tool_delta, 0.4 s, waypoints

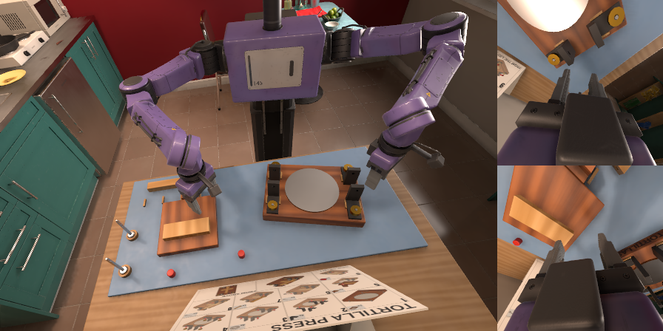R -181 588 385, 1 100 1, 56 -1 83, 66. L 302 558 405, 0 100 0, 76 0 64, 38. Base. Camera 709, -7 76 65, 100 9 0

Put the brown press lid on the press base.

R526424522501500425500 L500500500 B500500500
